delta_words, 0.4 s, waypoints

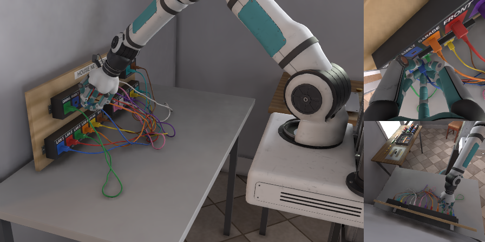R -294 524 1268, -53 83 17, 79 55 -26, 14, tips 0 -22 147, 12 -2 145, 6 9 143, -9 8 142, -13 -2 145. Base. Camera 707, 1 41 91, 100 -3 0

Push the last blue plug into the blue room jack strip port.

R left 8 down 1 away 2 ccw 1 tipleft 1 open 7t500532478i462511464m480471469r521474471l539509464
